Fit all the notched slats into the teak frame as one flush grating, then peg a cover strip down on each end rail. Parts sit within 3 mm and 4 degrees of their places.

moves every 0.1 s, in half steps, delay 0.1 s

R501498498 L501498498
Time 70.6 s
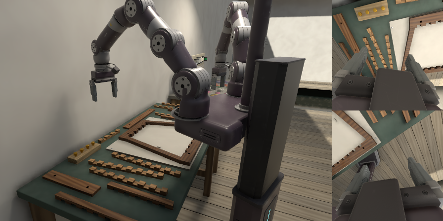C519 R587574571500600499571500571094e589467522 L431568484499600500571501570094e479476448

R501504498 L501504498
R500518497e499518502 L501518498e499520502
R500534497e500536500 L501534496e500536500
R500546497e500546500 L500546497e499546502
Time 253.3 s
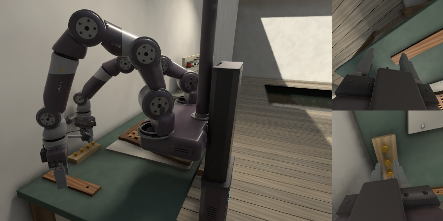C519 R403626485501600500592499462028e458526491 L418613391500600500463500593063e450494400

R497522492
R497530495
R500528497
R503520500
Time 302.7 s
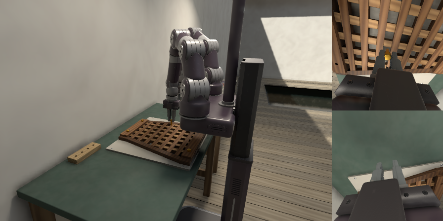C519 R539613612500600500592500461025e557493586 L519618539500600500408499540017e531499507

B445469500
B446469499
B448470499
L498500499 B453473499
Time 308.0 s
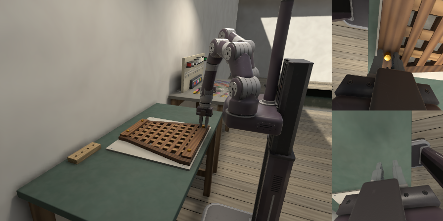C519 R585613618500600499592500461025e600493591 L564631546499600501408499540025e571510519

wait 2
R501498498500500500540 L501488498
R501498498500500500540 L502476494500500500540
R500498497500500500540 L506456481500500500540
R501498496500500500534 L509436465500500500540
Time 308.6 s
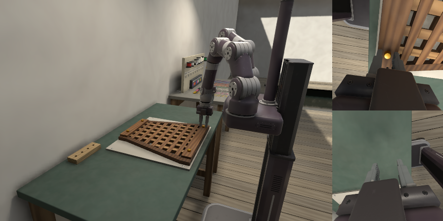C519 R585613618500600499592499461065e600494591 L564627545499600500408499540057e572505516

L515428449500500500529
L517426438
L518426433
L517430438
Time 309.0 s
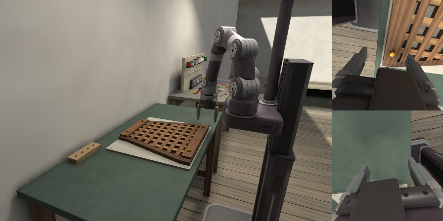C519 R585613618500600499592499461094e600494591 L567612534499600501408499540094e576491501

L513450458
L508468475
R500498500 L502486489
L500496494
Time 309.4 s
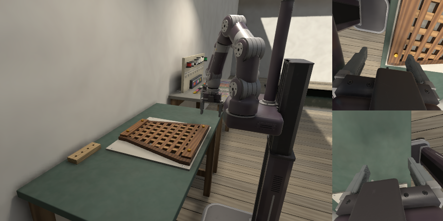C519 R585613618500600499592499461094e600494591 L569602526499600501408499540094e578485493

hold
hold
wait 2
R500498494
R500496494
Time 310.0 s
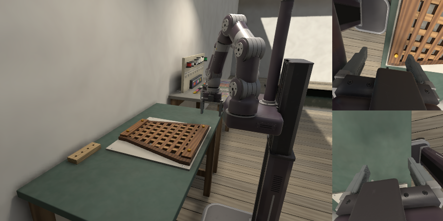C519 R585613618500600499592499461094e600494591 L569602526499600500408499540094e578485493

hold
R501498496
hold
hold
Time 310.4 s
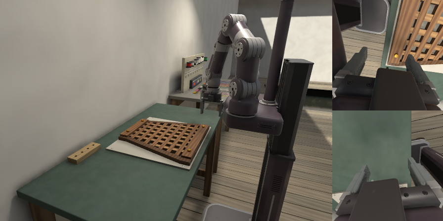C519 R585613618500600499592499461094e600493591 L569602526499600500408499540094e578485493

hold
hold
hold
hold
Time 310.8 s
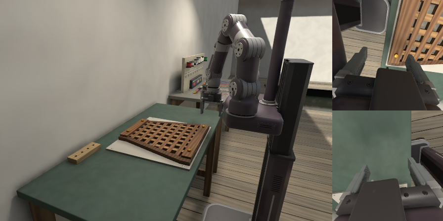C519 R585613618500600499592499461094e600493591 L569602526499600500408499540094e578485493

hold
hold
hold
hold
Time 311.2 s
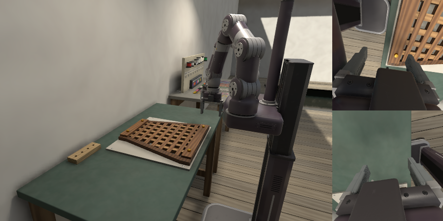C519 R585613618500600499592499461094e600493591 L569602526499600500408499540094e578485493

done
